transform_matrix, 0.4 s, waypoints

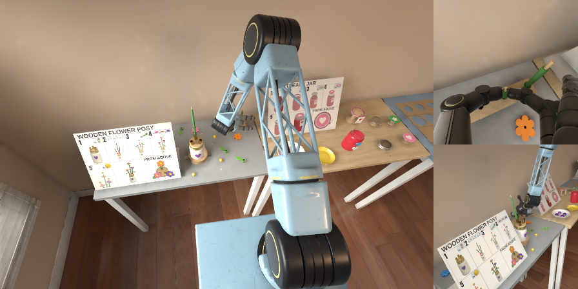R 812 -6 66, 67 -32 -67, -39 -92 5, 4, tips 0 -17 157, 30 116 165, 0 11 159, -30 114 166. Base. Camera 12 194 980, 57 -8 -82, -13 -99 0
matrix: 0.635 -0.391 0.666 0.812 -0.234 -0.919 -0.317 -0.006 0.737 0.045 -0.675 0.066; gripper: 0.004; thumb: 0.000 -0.017 0.157; index: 0.030 0.116 0.165; middle: 0.000 0.011 0.159; ring: -0.030 0.114 0.166
base: 0.000 0.000 0.000

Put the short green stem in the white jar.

matrix: 0.635 -0.391 0.666 0.812 -0.234 -0.919 -0.317 -0.005 0.736 0.045 -0.675 0.098; gripper: 0.000; thumb: 0.000 -0.011 0.154; index: 0.030 0.105 0.172; middle: 0.000 0.000 0.153; ring: -0.030 0.109 0.170
